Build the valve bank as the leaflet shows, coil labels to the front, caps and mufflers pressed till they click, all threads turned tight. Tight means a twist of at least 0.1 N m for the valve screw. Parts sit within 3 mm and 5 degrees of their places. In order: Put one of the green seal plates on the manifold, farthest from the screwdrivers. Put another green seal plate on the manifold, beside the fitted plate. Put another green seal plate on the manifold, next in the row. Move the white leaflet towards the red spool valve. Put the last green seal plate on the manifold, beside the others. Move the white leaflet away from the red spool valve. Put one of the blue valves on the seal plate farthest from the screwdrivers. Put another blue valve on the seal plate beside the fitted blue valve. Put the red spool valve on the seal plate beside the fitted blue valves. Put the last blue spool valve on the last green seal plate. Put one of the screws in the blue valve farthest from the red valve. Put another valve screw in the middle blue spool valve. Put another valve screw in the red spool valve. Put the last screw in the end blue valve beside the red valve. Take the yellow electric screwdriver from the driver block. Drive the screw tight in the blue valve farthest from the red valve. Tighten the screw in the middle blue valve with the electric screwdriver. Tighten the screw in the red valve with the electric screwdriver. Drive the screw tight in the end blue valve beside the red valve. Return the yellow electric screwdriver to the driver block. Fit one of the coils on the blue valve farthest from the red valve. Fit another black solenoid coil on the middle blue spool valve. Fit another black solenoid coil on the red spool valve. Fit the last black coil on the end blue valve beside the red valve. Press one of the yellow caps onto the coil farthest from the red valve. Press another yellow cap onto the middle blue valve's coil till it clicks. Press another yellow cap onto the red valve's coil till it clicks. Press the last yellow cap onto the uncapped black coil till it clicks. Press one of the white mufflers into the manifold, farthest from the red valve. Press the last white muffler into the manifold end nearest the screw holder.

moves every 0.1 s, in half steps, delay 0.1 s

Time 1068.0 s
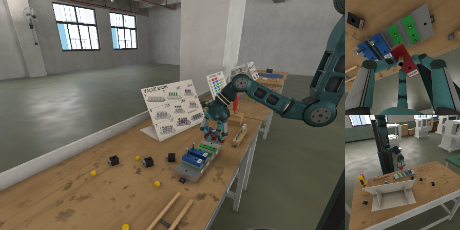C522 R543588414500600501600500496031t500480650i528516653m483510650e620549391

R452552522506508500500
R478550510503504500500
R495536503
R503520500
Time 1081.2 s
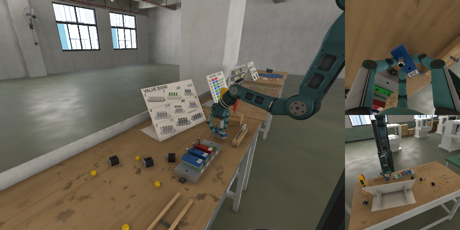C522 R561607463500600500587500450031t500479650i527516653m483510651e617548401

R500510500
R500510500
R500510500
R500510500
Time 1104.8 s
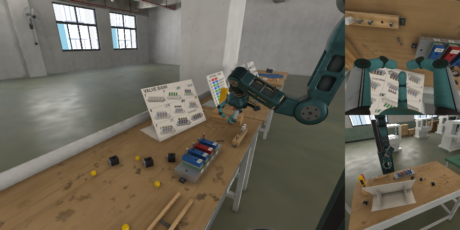C522 R567584451481596521416495446022t500478636i516509636m484509636e618549394

R502522520475428465500t500503499i497498498m503498498
R504524517483422477500t500503500i501500500m499500500
R504528514492418488500
R505532512497416497500
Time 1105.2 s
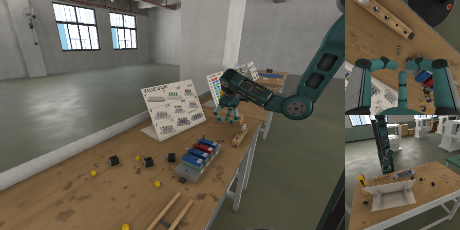C522 R568589455500600500456500410019t500481636i515509636m485509635e611547400

R505536512500414500500
R502550513502414501500
R502566513500418503500
R502568510500438503500
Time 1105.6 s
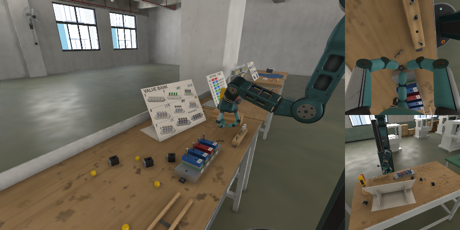C522 R569599458502600499518499402021t500481636i516509636m484509636e618549396

R502558504502466504500
R501544498500486503500
R501526498
R498512499
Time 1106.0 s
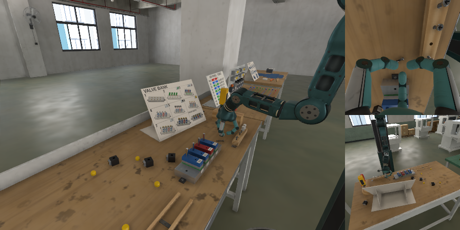C522 R569610459501600499540499409021t500481636i516509636m484509636e621549395

R500504500502500501500
hold
R500500500
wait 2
R500508500
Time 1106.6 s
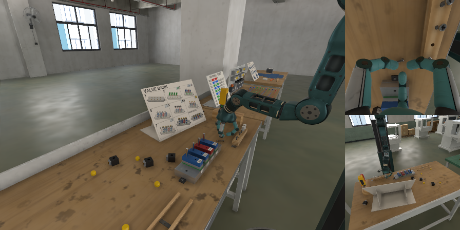C522 R569611459500600500541500409021t500481636i516509636m484509636e621549394

R501518498
R501524498
R501524498
R500526500
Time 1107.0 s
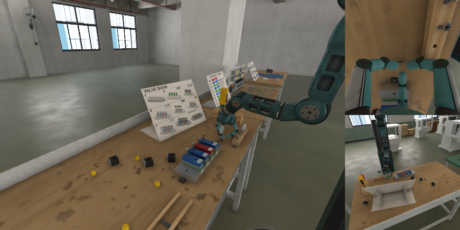C522 R569614458500600500540500409021t500481636i516509636m484509636e621549394

R502526501
R500520500
R501514498
R503510497
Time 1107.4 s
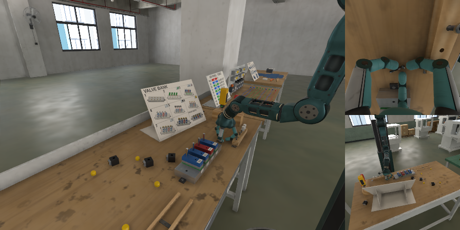C522 R569619459500600500541500409020t500481636i516509636m484509636e620549395

hold
Ri502501501
Ri502501502
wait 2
Rt500505500i497498501m504498500
Ri496498500
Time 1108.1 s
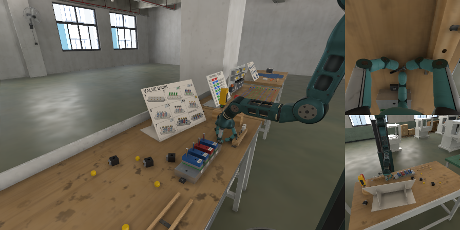C522 R569620459501600500541500409020t500481636i515509636m484509636e620549396

R504504495500500503500t500505500i496497500m504498500
Rt500504500i496497500m504498500
Rt500504500i496498500m504498500
Rt500504500i496498500m504498500
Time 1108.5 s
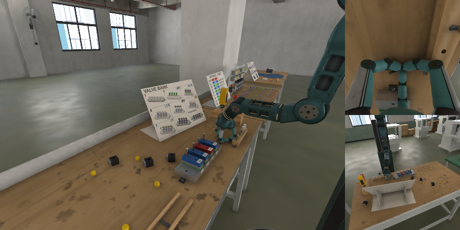C522 R569620459500600500541500409007t500488636i509505636m488507636e620549395

Rt500502500i496498500m502499500
Rt500501499i498499499m502499499
Rt500502497i496498496m504498496
hold
Rt500501499i498499498m502499498
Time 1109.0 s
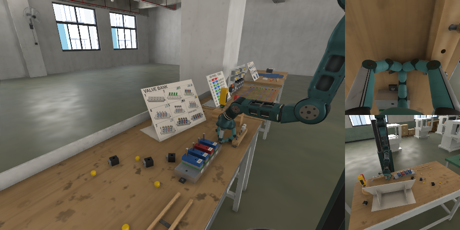C522 R569620458500600500541500409004t500490636i508504636m490506636e621549395

hold
hold
R500478500
R498452499500502500500
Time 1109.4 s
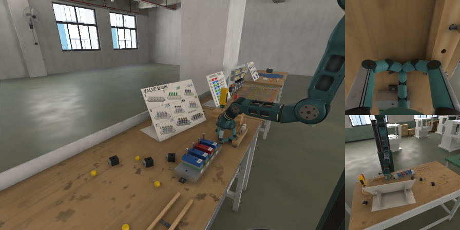C522 R569620458500600500541500409004t500490636i508504636m490506636e621549395

R492426491505520504500
R484414479511540509500
R478426468514558515500t500502499i497498498m503498498
R473448461516570519500i497498497
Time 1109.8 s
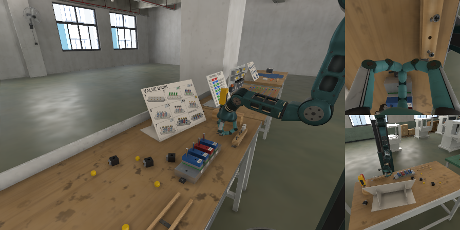C522 R568606456497600504527505404004t500490636i508504636m490506636e623549392

R470462458515578523500
R465468457515582529500
R462472455513586534500m504498497
R462478452509588542500
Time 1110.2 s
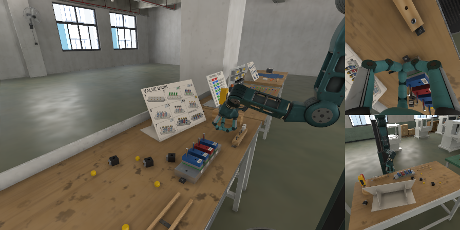C522 R561596448486597521470516406004t500490636i508504636m490506636e623549390

R461480451507584551500
R463484450506578555500
R466488453501570561500
R468490454495564567500
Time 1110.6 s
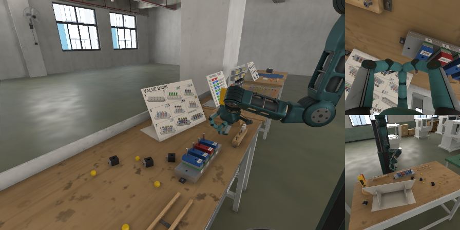C522 R553591438471586541418499443004t500490636i508504636m490506636e619549391

R468492454490562567500
R467494456487562565500
R465494457482564561500
R462494455481566560500
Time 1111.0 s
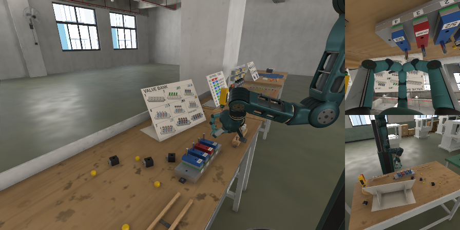C522 R545589429455570556412454486004t500490636i508504636m490506636e621549389

R461496453481566563500
R464498453480562567500
R464500453480556575500
R464500453481550584500
